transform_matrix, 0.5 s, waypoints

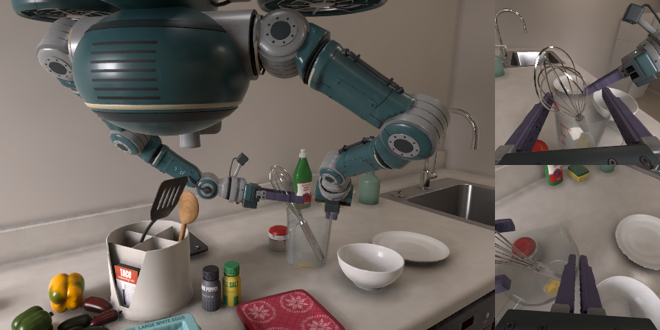R 321 -291 136, 71 1 -71, -6 -100 -7, 6. L 325 -196 176, 29 -94 -16, -93 -32 17, 80. Camera -609 -277 470, 95 21 -22, 22 -98 0
right matrix: 0.703 -0.056 0.709 0.321 -0.090 -0.996 0.011 -0.291 0.705 -0.072 -0.706 0.136; gripper: 0.006
left matrix: 0.216 -0.932 0.290 0.325 -0.101 -0.316 -0.943 -0.196 0.971 0.174 -0.163 0.176; gripper: 0.080

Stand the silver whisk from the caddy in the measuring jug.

right matrix: 0.702 -0.056 0.710 0.321 -0.092 -0.996 0.012 -0.291 0.706 -0.074 -0.705 0.136; gripper: 0.000
left matrix: 0.216 -0.932 0.290 0.317 -0.100 -0.316 -0.943 -0.152 0.971 0.175 -0.161 0.179
